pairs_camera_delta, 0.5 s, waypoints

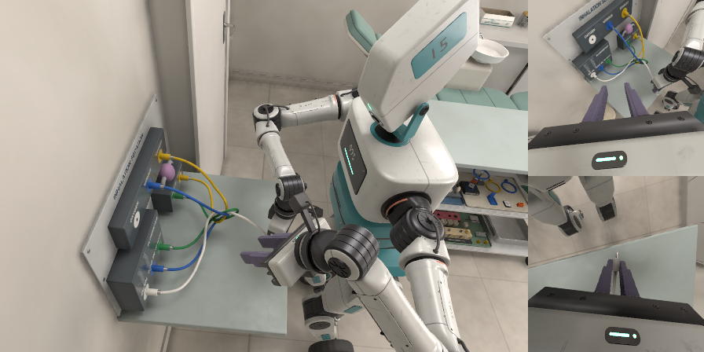R 48 212 1076, -8 70 71, -43 62 -66, 16. L -16 149 707, -54 16 83, 68 -50 54, 40. Base. Camera 996, 10 -67 -74

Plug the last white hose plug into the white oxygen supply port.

R: position x=-50 y=-21 z=-43 rotation rx=-13.0 ry=+23.0 rz=+17.6 grip=-16 | L: position x=+0 y=+0 z=+0 | base forward=+0 left=+0 turn_left=+0.0
